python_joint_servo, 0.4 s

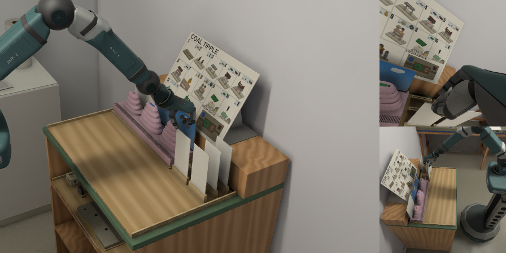R joints 6 41 98 -2 14, 707 -46 223, 13 13 -98, 95 -30 8, 11, tips 15 28 124, 15 65 125, 7 44 74. Torso joints 807. Camera -8 -1338 1161, 42 73 -54, 89 -46 7
arm.servo_j([0.105, 0.722, 1.708, -0.031, 0.246])
arm.gripper.move(0.011)
arm.move_thumb(0.015, 0.028, 0.124)
arm.move_index(0.015, 0.065, 0.125)
arm.move_middle(0.007, 0.044, 0.074)
torso.move(0.807)

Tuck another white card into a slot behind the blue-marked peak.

arm.servo_j([0.129, 0.738, 1.708, -0.050, 0.236])
arm.gripper.move(0.010)
arm.move_middle(0.006, 0.044, 0.074)
